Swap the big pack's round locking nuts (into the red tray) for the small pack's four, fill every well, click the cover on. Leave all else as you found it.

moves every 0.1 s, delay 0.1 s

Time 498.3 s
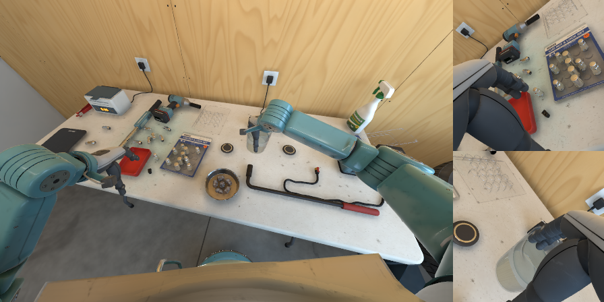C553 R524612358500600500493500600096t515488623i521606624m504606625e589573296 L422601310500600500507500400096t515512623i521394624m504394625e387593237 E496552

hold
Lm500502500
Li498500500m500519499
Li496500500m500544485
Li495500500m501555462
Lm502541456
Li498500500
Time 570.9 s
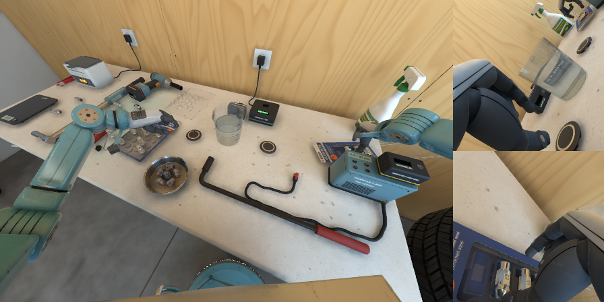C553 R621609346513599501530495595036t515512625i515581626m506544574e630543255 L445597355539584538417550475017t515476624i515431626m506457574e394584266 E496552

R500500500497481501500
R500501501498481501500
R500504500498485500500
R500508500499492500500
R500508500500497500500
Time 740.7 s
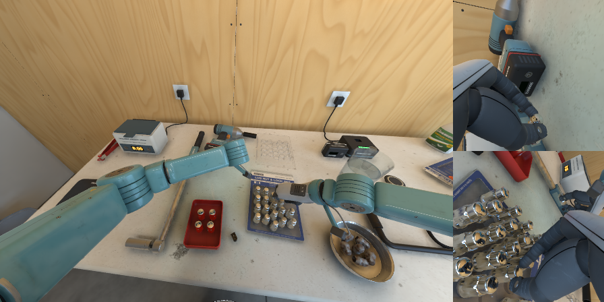C544 R546617320508594533407496536011t515528624i516564626m507545564e622552257 L486615355450586502484493402003t516467624i516441625m506456566e439575302 E506543

R530478497494501498500t500496500i500504499m499499504 L530488482492508484500e498500500
R541478495492502497500t500497500m499497505 L530490483492508484500
R548478494490502497500m500499504 L530490484492508484500
R550478494490502497500t500499500 L530491483492508484500
R549479494490502497500m500500502 L530491483493508483500
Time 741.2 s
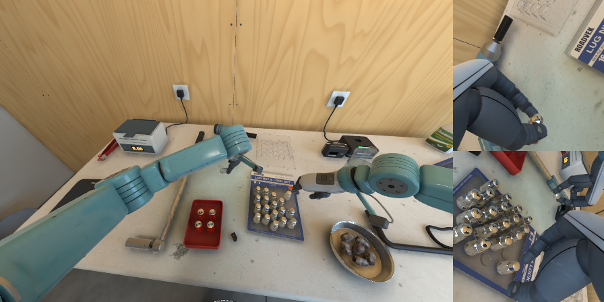C544 R566605317513597520408504539017t515524624i516569625m506543572e628542245 L503609345477597494466486407003t516467624i516441625m506456563e439576301 E506543

R546480495491502497500m500500502 L530493483492508483500
R536485496492502497500 L530493484492508484500
R525490497494502498500m500501501 L530494484492508484500
R513495499 L529495484492508483500
R504498500 L529496483492508483500
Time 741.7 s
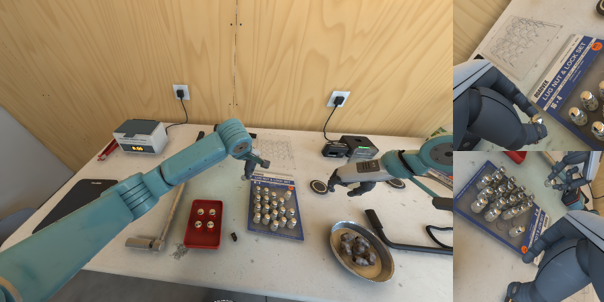C544 R585597314517598507410513541017t515524624i516570625m507543574e630540240 L521605336505598481448486416003t516467624i516441625m506456563e442581298 E506543

R500500500500500499500 L530496483493508484500
L531497484493508484500
L531498484492508483500
L530499484492507483500
L530502483492507484500e511509490
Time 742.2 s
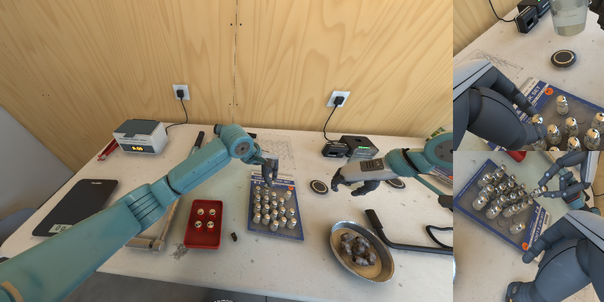C544 R585596314518598507410514541018t515524624i516570625m507544574e630540240 L538604326530588464433493426003t515467624i516441625m506456563e448587293 E506543

L530504484493508484500e509505493
L525508487494507487500e505502497
L518510491495504490500e502502498
L509507495497502494500e501501499
hold
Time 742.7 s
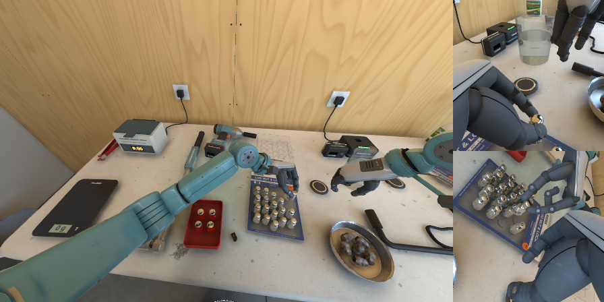C544 R585597314518598507410514541018t515524624i516570625m507544574e630540240 L551606319544575452425502434003t515467624i516441625m506456563e451588291 E506543

hold
hold
L500506501
L501512500501500501500e498499501
L501519500e496499502
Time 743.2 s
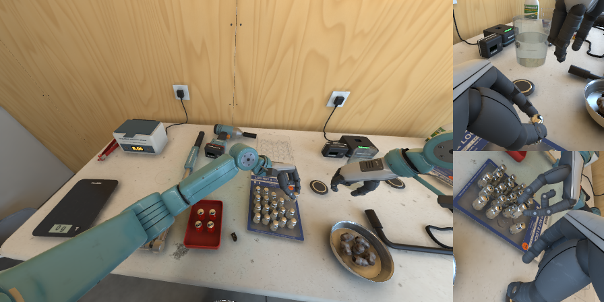C544 R585597314518598507410514541018t515524624i516570625m507544574e630540240 L552608319545574451424503435003t515467624i516441625m506456563e451588291 E506543

L500523501e498502499
L500522501e500505496
L500517500
L500512499
L500507500
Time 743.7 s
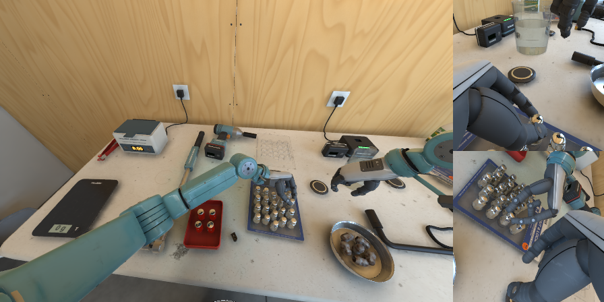C544 R585597314518598507410514541018t515524624i516570625m507544574e630540240 L552619319545575451424503435003t515467624i516441625m506456563e450590289 E506543

hold
L500501500
hold
hold
Lt502487496i502512496
L500500500t501496499i501504499
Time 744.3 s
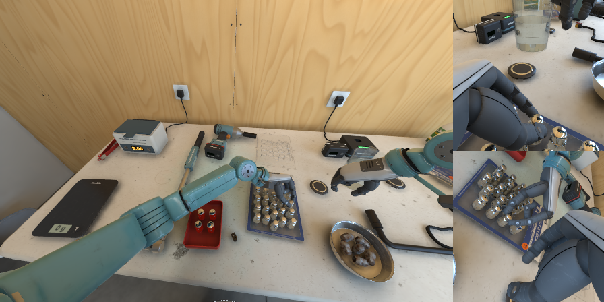C544 R585597314518598507410514541018t515524624i516570625m507544574e630540240 L552620319545575451424503435003t515467624i516441625m506456563e451590289 E506543

Lt500501500i500499500
L500499500t500501500
L500493500t500502500i499499500
L499485500t500499500i500501500
L492477501501496503500t500502500i500498500
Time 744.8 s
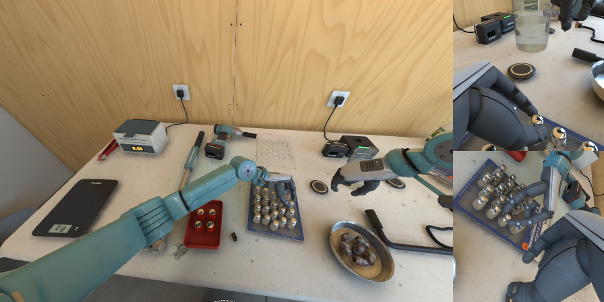C544 R585597314518598507410514541018t515524624i516570625m507544574e630540240 L552618319545575451424503435007t515469625i516439626m506456563e450589290 E506543

L484472502503492506500t500508500i500491500m500500503
L476469502504489509500t500509500i499490500m500501504
L471468502504487510500m500502505
L473472502504487510500m500500506
L479479502504489508500m500500506
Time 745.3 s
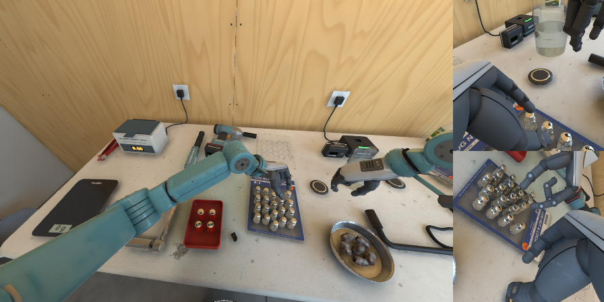C544 R585597314518598507410514541018t515524624i516570625m507544574e630540240 L541603320542583464437498422019t515477625i515430626m506457568e440586294 E506543

L488488501502494505500
hold
Lm500500502
hold
hold
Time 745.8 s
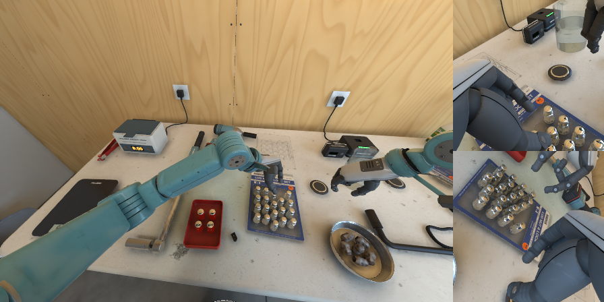C544 R585597314518598507410514541018t515524624i516570625m507544574e630540240 L537599321539587469444496417020t515478625i515429626m507457574e439584296 E506543

Lm500499501
B499501499
B498503496
B495506493
B492510489
B490515485
B488518481
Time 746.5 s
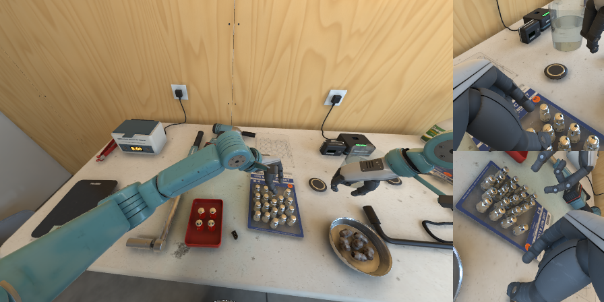C544 R585597314518598507410514541018t515524624i516570625m507544574e630540240 L537599321539587469444496417020t515478625i515429626m507456574e439584295 E506543

B486521477
B483525473
B481528470
L499499500 B479531467
B477534463
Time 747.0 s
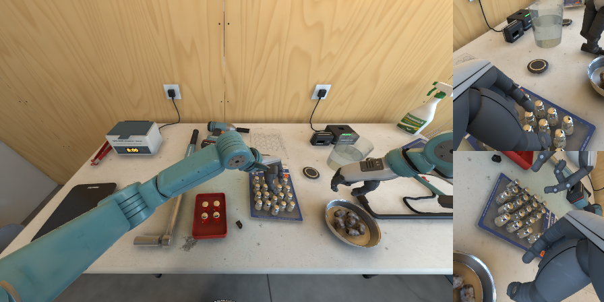C544 R585597314518598507410514541018t515524624i516570625m507544574e629540237 L537599321539587469444496417020t515478625i515429626m507456574e438584295 E506543

B475538460
B473541457
L499500500 B472543454
B470545452
B469548449
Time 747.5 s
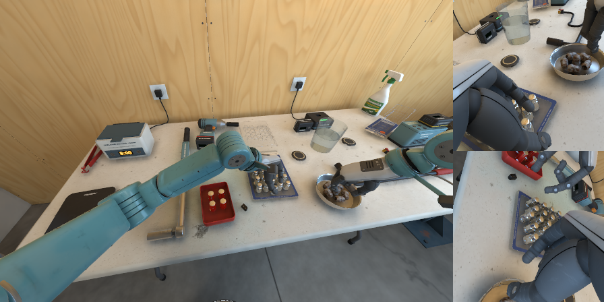C544 R585597314518598507410513541018t515524624i516570625m507544574e628540236 L537599321539587469444496417020t515478625i515429626m507456574e438584295 E506543

B467550447
B466552445
B465554443
B464556441
B463558439
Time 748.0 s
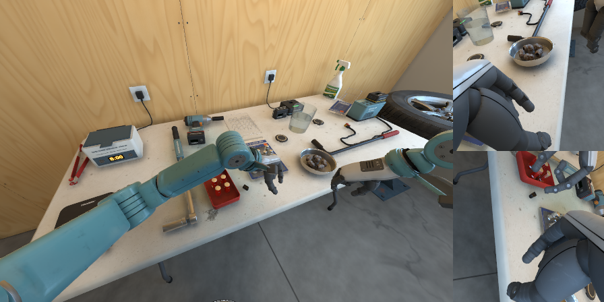C544 R585597314518598507410513541018t515524624i516570625m507544574e630540240 L537599321539587469444496417020t515478625i515429626m507456574e439584296 E506543

B463559438
B462560437
B462560437
B461561436
B461561435
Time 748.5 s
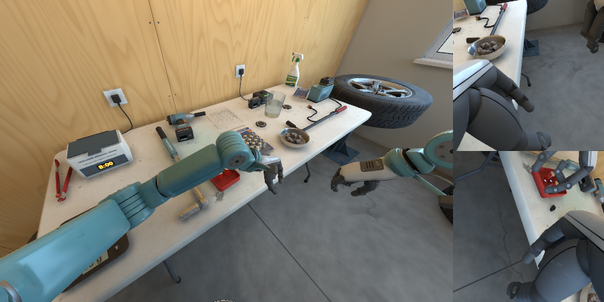C544 R585597314518598507410513541018t515524624i516570625m507544574e630540240 L537599321539587469444496417020t515478625i515429626m507456574e439584296 E506543

B461561435
B461561436
B461561436
B462561436
B462560437
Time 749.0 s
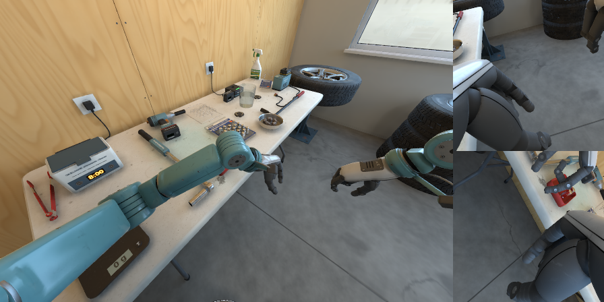C544 R585597314518598507410513541018t515524624i516570625m507544574e627540235 L537599321539587469444496417020t515478625i515429626m507456574e438584295 E506543

B463559439
B464557440
B464555441
B465554443
B466552445
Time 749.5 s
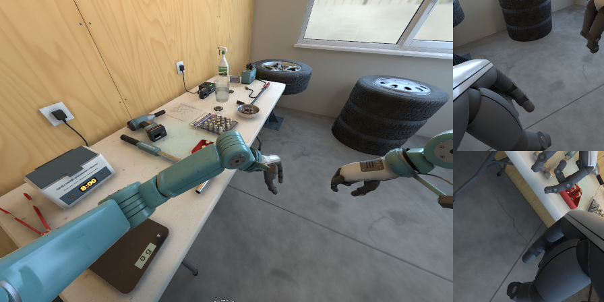C544 R585597314518598507410513541018t515524624i516570625m507544574e627540235 L537599321539587469444496417020t515478625i515429626m507456574e438584295 E506543

B468550447
B469548449
B470545452
B472543455
B473540457
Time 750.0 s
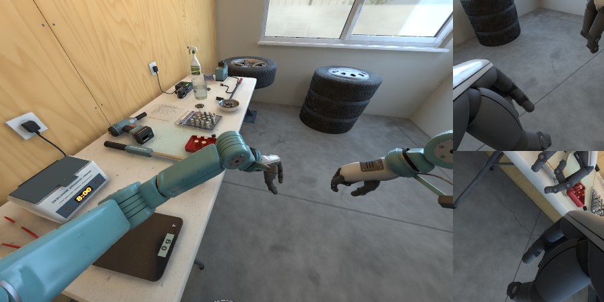C544 R585596314518598507410513541018t515524624i516570625m507544574e628540236 L537599321539587469444496417020t515478625i515429626m507456574e438584295 E506543

B475537460
B477534464
B479531467
B481527470
B484524474
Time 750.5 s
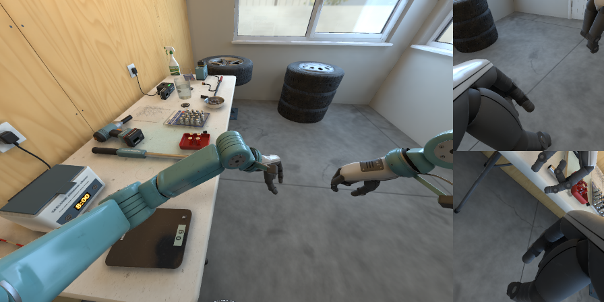C544 R585596314518598507410514541018t515524624i516570625m507544574e629540237 L537599321539587469444496417020t515478625i515429626m507456574e439584295 E506543

B486521478
B488518481
B490514485
B493510489
B495506493
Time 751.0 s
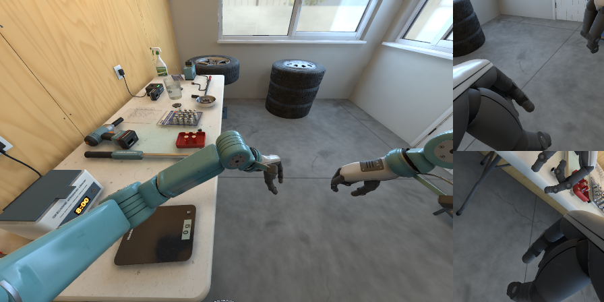C544 R585596314518598507410514541018t515524624i516570625m507544574e630540239 L537599321539587469444496417020t515478625i515429626m507456574e439584296 E506543

B498503496
hold
hold
hold
hold
